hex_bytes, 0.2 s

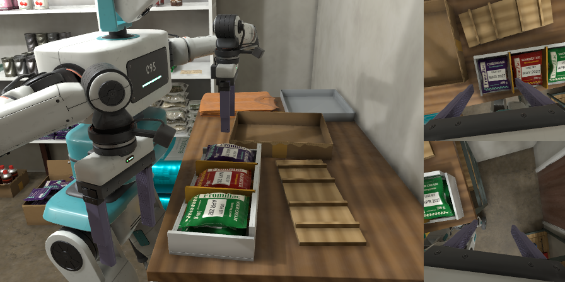R -150 392 497, 0 100 0, -44 0 -90, 97. L 37 372 991, 0 100 0, -15 0 -99, 120. Base. Camera 560, -1 40 91, 100 3 0

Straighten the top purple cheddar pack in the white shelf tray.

done
